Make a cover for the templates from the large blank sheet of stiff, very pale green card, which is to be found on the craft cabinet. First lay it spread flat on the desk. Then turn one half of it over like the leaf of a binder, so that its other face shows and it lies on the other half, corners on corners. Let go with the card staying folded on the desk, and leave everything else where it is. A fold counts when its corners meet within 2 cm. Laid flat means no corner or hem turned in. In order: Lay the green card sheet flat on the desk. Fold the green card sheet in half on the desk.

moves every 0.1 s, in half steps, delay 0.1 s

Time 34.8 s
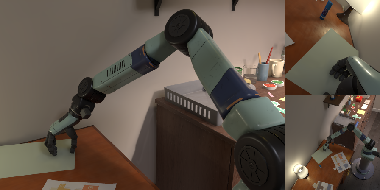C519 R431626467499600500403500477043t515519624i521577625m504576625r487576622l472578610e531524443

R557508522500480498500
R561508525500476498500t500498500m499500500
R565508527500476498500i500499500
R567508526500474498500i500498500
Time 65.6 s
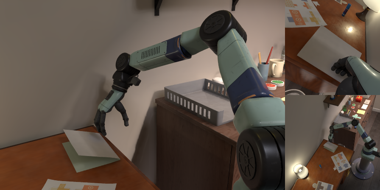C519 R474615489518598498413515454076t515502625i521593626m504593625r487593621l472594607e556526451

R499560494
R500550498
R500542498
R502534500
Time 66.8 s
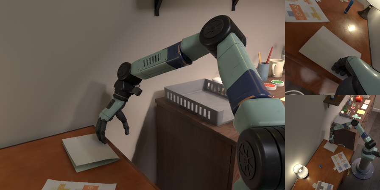C519 R474622488517598498412514454077t515502625i521593625m503594626r487593622l472594607e557529452

Rm501498499
hold
hold
hold
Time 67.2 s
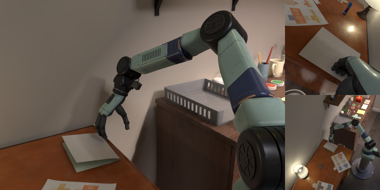C519 R475618488518598498412515454076t515502625i521592625m504593626r487593622l472594607e557526451

hold
hold
hold
hold
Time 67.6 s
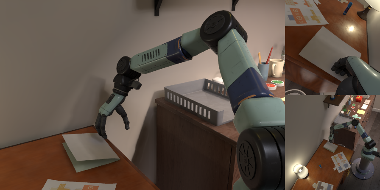C519 R475618488519598498412516454076t515502625i521592625m504593626r487593622l472594607e557526451

hold
hold
hold
hold
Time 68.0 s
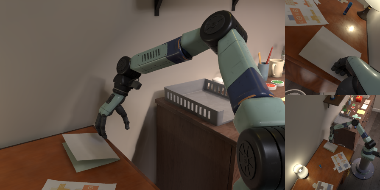C519 R475618488519598498412516454076t515502625i521592625m504593626r487593622l472594607e557526451

hold
hold
hold
hold
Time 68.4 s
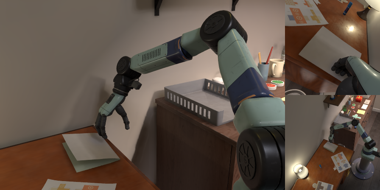C519 R475618488519598498412516454076t515502625i521592625m504593626r487593622l472594607e557526451

R502500496
R515502470
R527504440
R534512428
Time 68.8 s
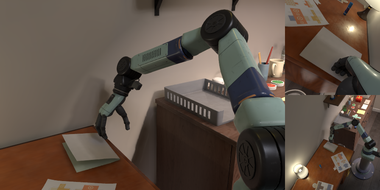C519 R475618487518598498412516454076t515502625i521592625m504593626r487593622l472594607e557525451

R530522432
R523534455e524494497
R513542474
R507546489
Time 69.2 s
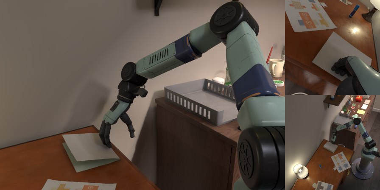C519 R480621476518598498412516454076t515502625i521592625m504593626r487593622l472594607e562520448

R502542496
R502536500
R504534500r500500499
R506526501
